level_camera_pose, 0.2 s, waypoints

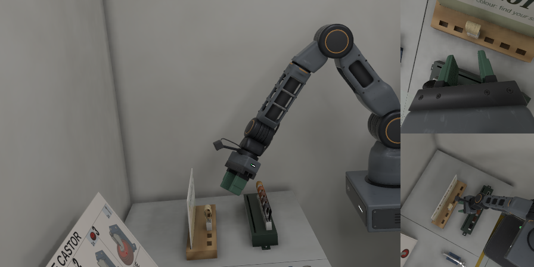R 48 461 1285, -54 80 -27, -46 -1 89, 39. Camera 602, -2 22 98, 100 10 0
R512615571446580473454499589039

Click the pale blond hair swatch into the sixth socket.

R507616566440580499497499600039
